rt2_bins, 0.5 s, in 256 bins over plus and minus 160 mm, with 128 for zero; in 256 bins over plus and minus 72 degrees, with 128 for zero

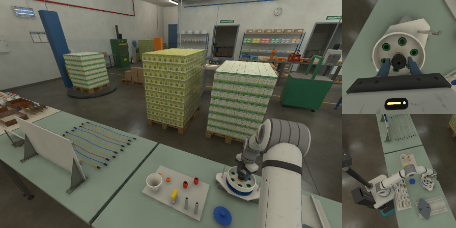R 638 -155 127, 0 0 -100, -87 -50 0, 48. Base. Camera 14 164 838, 87 14 -48, 15 -99 0

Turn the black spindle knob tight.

0 128 128 128 128 129 171 144 128 128 128
